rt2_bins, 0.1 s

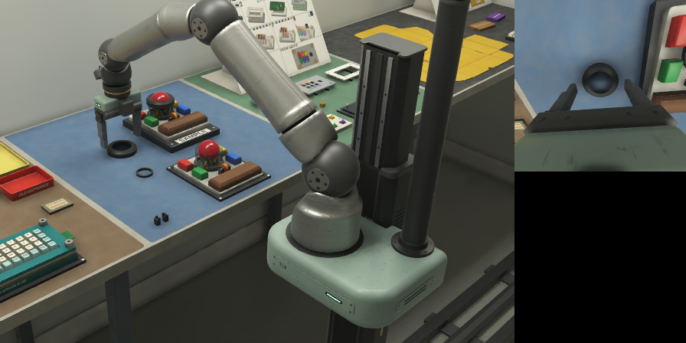R 130 -611 42, 0 0 -100, -100 0 0, 90. Base. Camera 1028 763 883, -62 -61 -50, -71 70 3

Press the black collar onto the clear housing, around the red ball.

0 128 129 123 128 128 128 47 128 128 128
